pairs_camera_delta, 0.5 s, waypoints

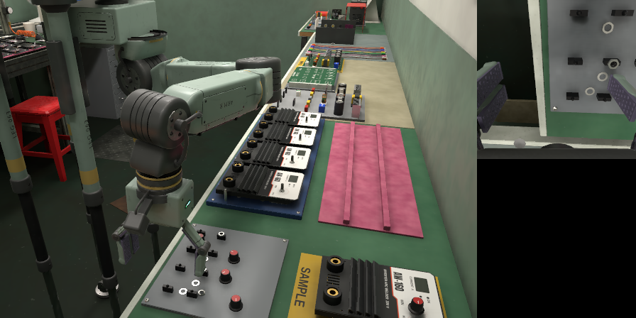R -119 164 632, -5 89 46, 96 17 -23, 110. Base. Camera 1264, 0 -89 -45

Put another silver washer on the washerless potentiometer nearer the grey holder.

position x=+24 y=-8 z=-12 rotation rx=+0.1 ry=+0.0 rz=+0.1 grip=-50 | base forward=+0 left=+0 turn_left=+0.0
